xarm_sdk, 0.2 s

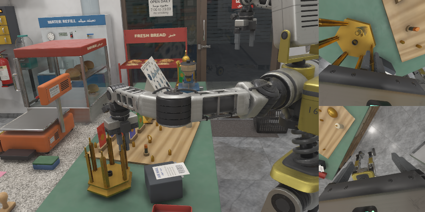R 390 -216 416, 0 0 -100, 0 -100 0, 110. L 409 495 134, 0 -1 -100, -15 -99 1, 12. Base. Camera -345 942 603, 72 -60 -34, -65 -76 -5
right.set_servo_cartesian([389.5, -216.3, 416.2, -180.0, 0.0, 0.0])
right.set_gripper_position(850)
left.set_servo_cartesian([408.5, 495.2, 134.4, 179.5, 0.1, -8.4])
left.set_gripper_position(91)
base.move(0.0, 0.0, 0.0)

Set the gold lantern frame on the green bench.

right.set_servo_cartesian([388.9, -217.1, 416.2, -179.9, 0.0, -0.1])
left.set_servo_cartesian([420.3, 465.3, 137.4, 180.4, 0.0, -8.5])
left.set_gripper_position(0)
